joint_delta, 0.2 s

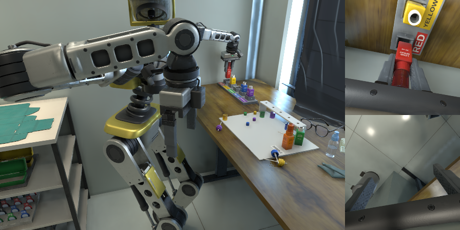R joints 33 101 -15 128 -71 99 -146, 282 -370 287, 0 0 -100, 0 100 0, 110. L joints 109 99 -123 48 -94 75 -102, 161 784 108, -12 16 -98, -80 -60 0, 27. Torso joints 387. Base. Camera 451 -810 569, -36 82 -44, 92 38 -3

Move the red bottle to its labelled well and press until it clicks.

R500500501500500500500500 L497492477488522485495490 B500500500
